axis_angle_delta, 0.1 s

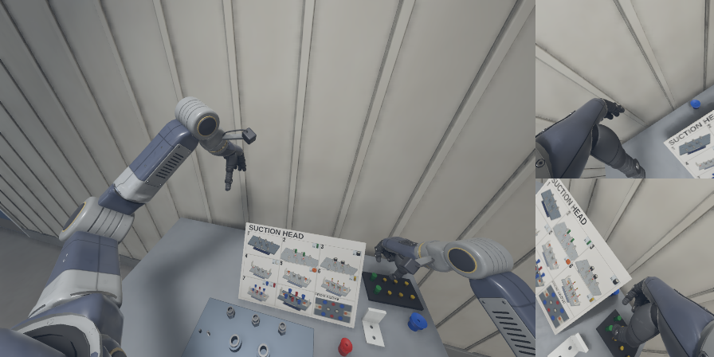R 511 -243 254, 0 0 -100, 90 44 0, 25, tips 15 18 124, 16 72 125, 6 44 74, -10 40 66, -21 39 59. L 563 242 467, 0 0 -100, -100 0 0, 96, tips 15 12 123, 21 -106 124, 4 -106 125, -13 -107 122, -28 -104 102. Base. Camera 121 22 768, 82 21 -54, 25 -97 0

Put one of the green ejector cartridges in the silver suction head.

right position: 1.7 -1.7 -4.8; rotation: 0.00 0.01 1.00 8.0; gripper: 2.3; thumb: 0.0 0.2 0.0; index: 0.0 -0.2 0.0; middle: 0.0 -0.1 0.0; ring: 0.0 0.1 0.0; little: 0.0 0.0 0.0
left position: 0.0 0.0 0.0; rotation: 0.23 -0.97 -0.02 0.1
base: 0.0 0.0 0.0
